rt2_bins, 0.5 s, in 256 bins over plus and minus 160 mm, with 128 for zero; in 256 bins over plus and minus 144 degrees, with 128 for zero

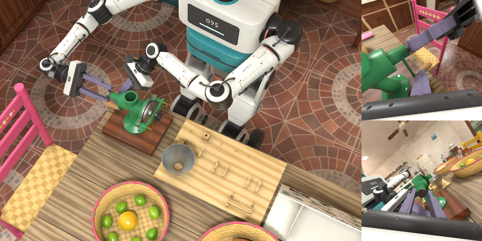R 479 -232 164, -11 99 0, 67 8 -73, 38. L 446 -226 77, 64 -31 -70, -44 -90 0, 0. Base. Camera 1127 524 1664, -41 -27 -87, -55 84 -1

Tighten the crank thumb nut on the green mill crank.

0 128 128 128 128 128 128 179 140 129 127 128 128 128 254 128 128 128
